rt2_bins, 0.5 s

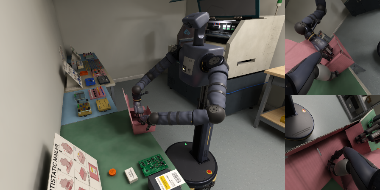R 504 -82 886, 26 -37 -89, -19 89 -42, 16, tips 24 45 122, 22 61 122, 1 90 118, -10 40 67, -21 39 61. L 501 120 916, 18 -23 -96, 13 97 -21, 55, tips 21 -36 126, 23 -105 125, 7 -106 125, -10 -41 66, -21 -39 59. Base. Camera 790 947 1613, -28 -85 -45, -94 34 -5

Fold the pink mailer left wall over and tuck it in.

0 128 128 128 128 128 128 252 128 128 128 128 128 128 128 128 128 128 128 128 128 128 128 122 119 124 146 104 129 120 128 128 128 128 128 128 128 128 128 128 128 128 128 128 128 128 128 128
